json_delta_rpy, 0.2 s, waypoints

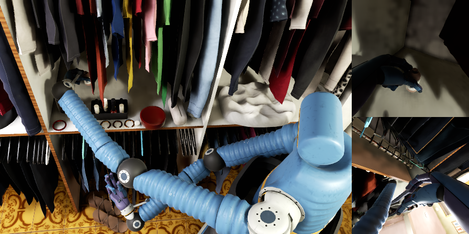R 653 318 787, 32 -4 95, 94 -11 -32, 56, tips 15 6 144, 24 77 143, 6 77 142, -9 32 70. L 1078 62 962, -11 -82 -57, -99 13 -1, 36, tips 15 -19 145, 24 -69 142, 6 -71 143, -9 -35 58. Camera 115 751 2058, 34 -55 -77, -79 -61 9

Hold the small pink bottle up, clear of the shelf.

{"right": {"position": {"x": 0.0, "y": 0.0, "z": -0.3}, "rotation": {"roll": 0.0, "pitch": -0.1, "yaw": -0.1}, "thumb": {"thumb_x": 0.1, "thumb_y": -0.5, "thumb_z": -0.2}, "index": {"index_x": 0.0, "index_y": 0.1, "index_z": 0.0}, "middle": {"middle_x": 0.0, "middle_y": 0.1, "middle_z": 0.0}, "ring": {"ring_x": 0.0, "ring_y": 0.0, "ring_z": 0.1}}, "left": {"position": {"x": -25.2, "y": 33.5, "z": 18.4}, "rotation": {"roll": -2.1, "pitch": -0.2, "yaw": -1.5}, "grip": 0.18, "thumb": {"thumb_x": 0.3, "thumb_y": -16.6, "thumb_z": -0.4}, "index": {"index_x": -1.3, "index_y": 13.1, "index_z": -4.0}, "middle": {"middle_x": -0.6, "middle_y": 13.3, "middle_z": -5.1}, "ring": {"ring_x": 0.0, "ring_y": 0.2, "ring_z": 0.1}}}
